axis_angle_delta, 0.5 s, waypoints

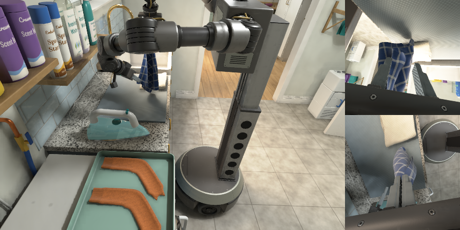R 460 -8 362, 1 -8 -100, -100 -6 -1, 2. L 530 110 190, -38 -61 -69, 85 -52 0, 40. Base. Camera 300 1041 681, 2 -80 -61, -100 -6 5

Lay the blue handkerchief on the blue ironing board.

right position: -0.1 0.2 0.1; rotation: -0.70 -0.62 0.36 0.1; gripper: 0.0
left position: -1.4 -2.3 -2.5; rotation: -0.24 -0.94 -0.22 0.2
base: 0.0 0.0 0.0
